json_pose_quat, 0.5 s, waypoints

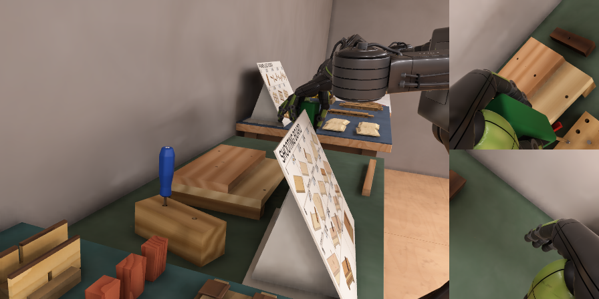R 438 -397 142, 0 -1 -100, 98 -21 0, 96, tips 15 -12 123, 21 106 124, 4 106 125, -12 107 121, -29 104 102. L 403 -12 210, 0 -1 -100, -91 41 0, 35, tips 15 -21 124, 21 -71 126, 4 -71 126, -13 -70 122, -28 -67 110. Base. Camera 435 1087 408, 17 -95 -26, -98 -19 7
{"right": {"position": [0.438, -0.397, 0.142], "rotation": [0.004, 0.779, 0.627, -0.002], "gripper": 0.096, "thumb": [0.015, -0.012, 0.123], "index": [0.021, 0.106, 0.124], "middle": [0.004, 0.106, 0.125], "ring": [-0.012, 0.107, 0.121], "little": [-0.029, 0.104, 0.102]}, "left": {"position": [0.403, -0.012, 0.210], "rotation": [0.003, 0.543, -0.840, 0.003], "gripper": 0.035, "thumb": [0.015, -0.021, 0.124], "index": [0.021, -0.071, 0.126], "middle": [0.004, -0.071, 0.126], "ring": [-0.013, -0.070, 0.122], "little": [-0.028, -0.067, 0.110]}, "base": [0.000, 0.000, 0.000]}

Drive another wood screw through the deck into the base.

{"right": {"little": [-0.028, 0.104, 0.103]}, "left": {"position": [0.405, -0.012, 0.204], "rotation": [0.002, 0.543, -0.840, 0.003], "gripper": 0.021, "thumb": [0.018, -0.069, 0.102], "index": [0.020, -0.042, 0.115], "middle": [0.005, -0.055, 0.120], "ring": [-0.012, -0.061, 0.119], "little": [-0.027, -0.066, 0.110]}}
